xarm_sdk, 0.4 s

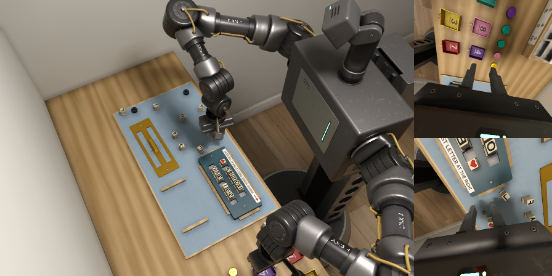R 379 -164 900, 0 0 -100, 100 -5 0, 31. L 420 330 998, 0 0 -100, 99 13 0, 31. Base. Camera 655 539 2061, -18 -51 -84, -94 34 -1
right.set_servo_cartesian([379.5, -163.6, 899.6, 179.8, -0.3, 87.4])
right.set_gripper_position(238)
left.set_servo_cartesian([419.9, 330.3, 997.8, -180.0, 0.1, 97.7])
left.set_gripper_position(238)
base.move(0.0, 0.0, 0.0)

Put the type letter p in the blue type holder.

right.set_servo_cartesian([374.7, -270.8, 895.8, 179.9, -0.1, 73.2])
left.set_servo_cartesian([419.7, 330.3, 997.8, -180.0, 0.0, 97.7])
